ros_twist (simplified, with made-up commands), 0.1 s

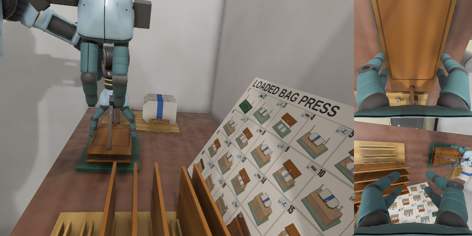R 450 -248 265, -4 38 -92, -10 92 38, 50, tips 19 -33 131, 19 33 131, -19 33 131, -19 -33 131. L 404 135 56, 0 0 -100, -100 -9 0, 106, tips 19 61 131, 19 -62 131, -19 -62 131, -19 60 131. Base. Camera 517 -639 333, 10 96 -27, 99 -7 10

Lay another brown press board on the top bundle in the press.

right_twist: {linear: {x: 0.000, y: 0.000, z: 0.000}, angular: {x: 0.00, y: 0.00, z: 0.00}}
right_gripper: {position: 0.051}
right_thumb: {thumb_x: 0.000, thumb_y: 0.000, thumb_z: 0.000}
right_index: {index_x: 0.000, index_y: 0.000, index_z: 0.000}
right_middle: {middle_x: 0.000, middle_y: 0.000, middle_z: 0.000}
right_ring: {ring_x: 0.000, ring_y: 0.000, ring_z: 0.000}
left_twist: {linear: {x: 0.000, y: 0.000, z: 0.000}, angular: {x: 0.00, y: 0.00, z: 0.00}}
left_gripper: {position: 0.091}
left_thumb: {thumb_x: 0.000, thumb_y: 0.000, thumb_z: 0.000}
left_index: {index_x: 0.000, index_y: 0.000, index_z: 0.000}
left_middle: {middle_x: 0.000, middle_y: 0.000, middle_z: 0.000}
left_ring: {ring_x: 0.000, ring_y: 0.000, ring_z: 0.000}
cmd_vel: {linear: {x: 0.000, y: 0.000}, angular: {z: 0.00}}
